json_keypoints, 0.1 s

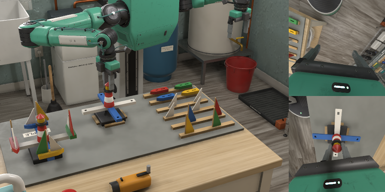R 419 -480 1013, 1 1 -100, 100 0 1, 30. L 471 261 1095, 0 1 -100, 0 100 1, 110. Base. Camera 1748 -1349 1833, -68 55 -48, 62 78 1
{"right": {"points": [418.1, -480.3, 1132.7, 394.0, -479.7, 1012.5, 443.9, -479.7, 1012.9]}, "left": {"points": [470.9, 260.2, 1214.6, 470.5, 326.0, 1095.0, 470.6, 196.0, 1094.1]}, "base": [0.0, 0.0, 0.000]}

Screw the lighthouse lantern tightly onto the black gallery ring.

{"right": {"points": [418.1, -480.3, 1132.7, 408.9, -477.7, 1012.7, 429.0, -481.9, 1012.8]}, "left": {"points": [470.8, 260.0, 1214.6, 470.4, 325.8, 1095.1, 470.4, 195.8, 1094.2]}}
